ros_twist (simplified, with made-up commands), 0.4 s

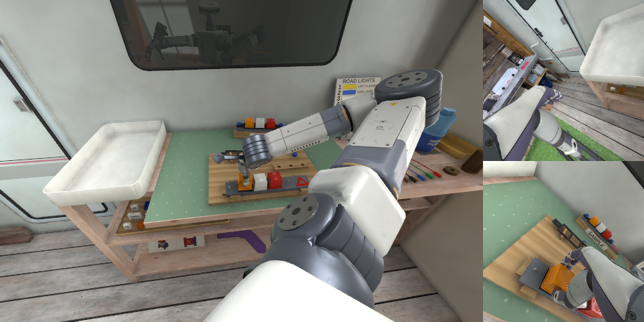R 342 -503 76, 0 0 -100, 63 -78 0, 42, tips 15 18 124, 24 74 125, 6 74 125, -10 43 56, -22 42 51. L 625 2 258, 0 0 -100, -100 0 0, 96, tips 15 12 123, 21 -106 124, 4 -106 125, -13 -107 122, -28 -104 102. Base. Head -59 39. Camera 95 -74 553, 40 -67 -63, -86 -52 0

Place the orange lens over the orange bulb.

right_twist: {linear: {x: 0.000, y: 0.001, z: -0.005}, angular: {x: -0.07, y: 0.05, z: 0.02}}
right_gripper: {position: 0.027}
right_thumb: {thumb_x: 0.000, thumb_y: 0.000, thumb_z: 0.000}
right_index: {index_x: 0.000, index_y: 0.000, index_z: 0.000}
right_middle: {middle_x: 0.000, middle_y: 0.000, middle_z: 0.000}
right_ring: {ring_x: 0.000, ring_y: 0.000, ring_z: 0.000}
right_little: {little_x: 0.000, little_y: 0.000, little_z: 0.000}
left_twist: {linear: {x: 0.000, y: 0.000, z: 0.000}, angular: {x: 0.00, y: 0.00, z: 0.00}}
left_gripper: {position: 0.096}
left_thumb: {thumb_x: 0.000, thumb_y: 0.000, thumb_z: 0.000}
left_index: {index_x: 0.000, index_y: 0.000, index_z: 0.000}
left_middle: {middle_x: 0.000, middle_y: 0.000, middle_z: 0.000}
left_ring: {ring_x: 0.000, ring_y: 0.000, ring_z: 0.000}
left_little: {little_x: 0.000, little_y: 0.000, little_z: 0.000}
cmd_vel: {linear: {x: 0.000, y: 0.000}, angular: {z: 0.000}}
head: {pan: 0.00, tilt: 0.00}
